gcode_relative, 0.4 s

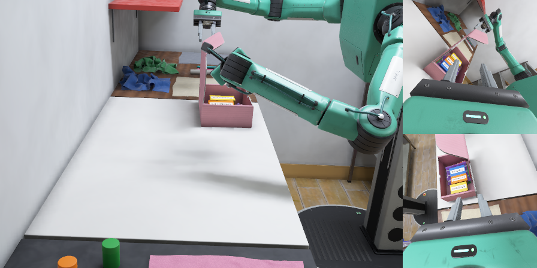R 651 -211 241, 1 70 -71, 100 -1 0, 36. L 601 219 243, 10 -98 -17, -71 -19 68, 50. Base. Camera 688 1598 570, -2 -93 -38, -100 0 4

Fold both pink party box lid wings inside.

T2 G91 G1 X8.3 Y3.2 Z-1.4 A9.4 B-8.7 C-7.5 S49.6
